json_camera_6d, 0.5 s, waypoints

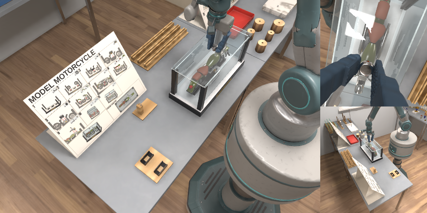R 207 -244 1037, 3 57 82, -78 -50 37, 25. Base. Camera 1706, -2 -55 -83
{"arm": {"position": [0.207, -0.244, 1.037], "rotation": [-0.625, 0.653, -0.428, -0.780, -0.502, 0.374], "gripper": 0.025}, "base": [0.000, 0.000, 0.000]}

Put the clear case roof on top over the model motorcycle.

{"arm": {"position": [0.206, -0.254, 1.021], "rotation": [-0.625, 0.651, -0.429, -0.780, -0.504, 0.371], "gripper": 0.014}, "base": [0.000, 0.000, 0.000]}
